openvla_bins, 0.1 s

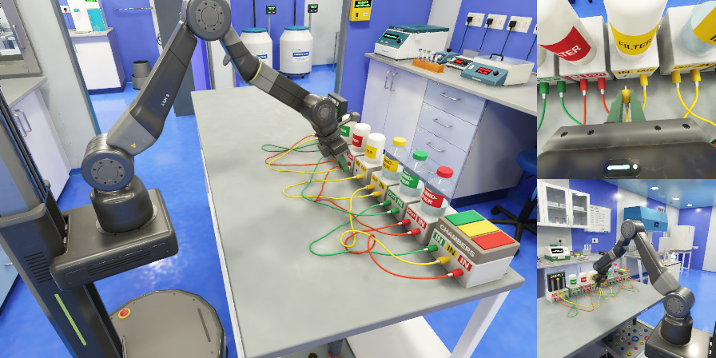R 241 -41 990, 46 68 57, 26 51 -82, 13. Base. Camera 547, -2 -85 -53

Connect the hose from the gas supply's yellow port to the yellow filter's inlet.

131 129 130 128 128 128 0 128 128 128
